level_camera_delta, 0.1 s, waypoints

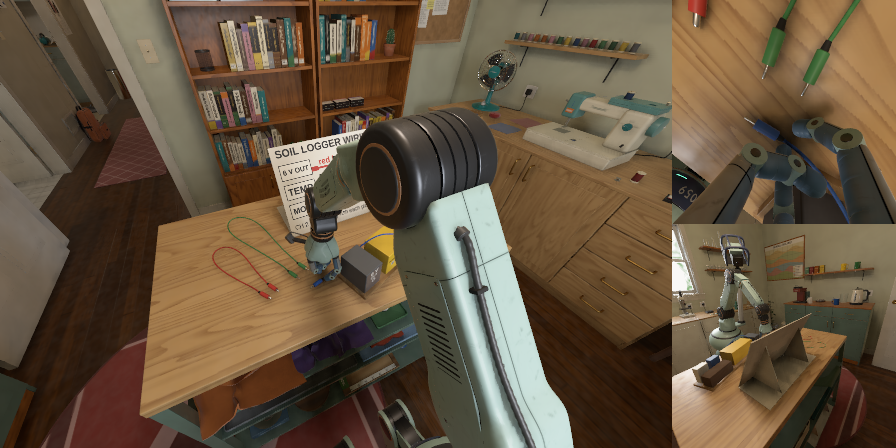R -45 594 447, -6 100 -8, 70 10 71, 28, tips 0 28 102, 17 9 146, -17 9 146. Base. Camera 1413, 0 66 75, 100 0 0

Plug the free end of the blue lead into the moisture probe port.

R496500509495504506499t500500499m500500499 B500500500
